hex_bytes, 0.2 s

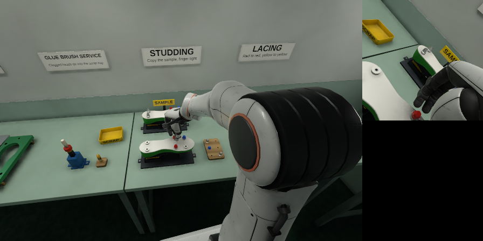R -32 613 579, 1 100 0, -48 1 88, 22, tips 22 45 177, 33 88 178, 9 88 178, -14 57 94, -30 55 85. Base. Camera 761, 0 67 75, 100 0 0

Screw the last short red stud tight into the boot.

7FA8078007F3813608D75800800800800800800800800800800800800800800800800800800
